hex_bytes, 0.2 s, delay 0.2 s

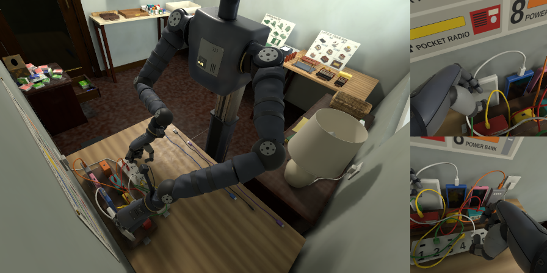R -186 695 479, 7 92 -38, -98 -1 -21, 15, tips 17 26 106, 17 68 107, 6 44 74, -10 41 66, -21 39 60. L -199 705 270, -38 89 26, 69 8 72, 8, tips 15 -26 124, 17 -54 122, 6 -43 74, -10 -40 66, -21 -39 59. Base. Camera 856, 9 72 69, 99 -12 0

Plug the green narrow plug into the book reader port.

800800800800800800D8D80080080080080080080080080080080080080080080080688B77B800800800AE88008008008037F38008008008008008008008008008008048007FE
